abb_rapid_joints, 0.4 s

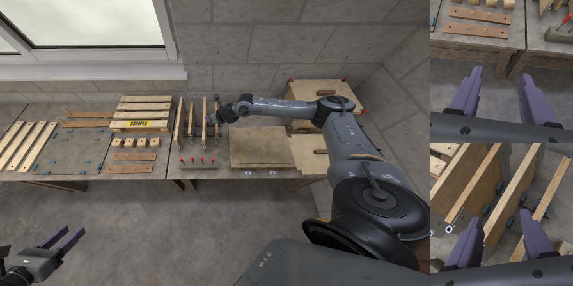R joints 55 63 -73 98 -35 -34 -76, 614 -361 278, 67 -1 -74, -4 -100 -2, 48. L joints 58 87 -73 116 -35 7 -108, 489 341 367, 50 -50 -71, -71 -71 0, 48. Torso joints 609. Base. Head -41 62. Camera 209 -42 923, 36 -31 -88, -65 -76 0
T_ROB_R: MoveAbsJ [55.1,62.6,-72.8,98.1,-34.5,-34.3,-75.6], vmax, fine, tool0;
T_ROB_R: g_MoveTo 48.1;
T_ROB_L: MoveAbsJ [58.4,87.0,-72.5,115.6,-35.1,6.7,-107.8], vmax, fine, tool0;
T_ROB_L: g_MoveTo 47.7;
Set_torso [608.7];
Set_base [0.0,0.0,0.0];
Set_head [-40.6,61.9];

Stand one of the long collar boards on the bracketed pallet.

T_ROB_R: MoveAbsJ [56.4,39.3,-69.3,68.1,-40.6,-50.9,-59.2], vmax, fine, tool0;
T_ROB_L: MoveAbsJ [58.4,87.0,-72.5,115.5,-35.1,6.8,-107.9], vmax, fine, tool0;
Set_base [0.0,0.3,0.0];
